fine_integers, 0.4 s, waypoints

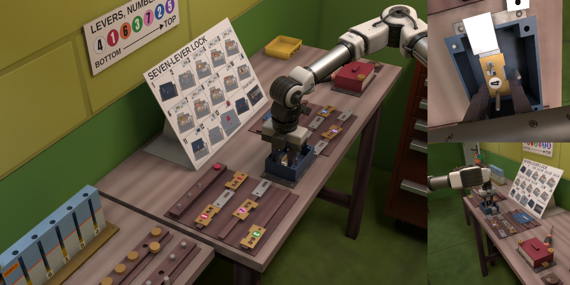R 667 128 13, -1 0 -100, -99 -11 1, 33. Base. Camera 107 1068 882, 52 -61 -59, -78 -63 -4
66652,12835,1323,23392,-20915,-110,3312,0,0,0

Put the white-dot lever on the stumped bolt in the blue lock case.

66652,12839,1224,23391,-20919,-105,4812,0,1,0
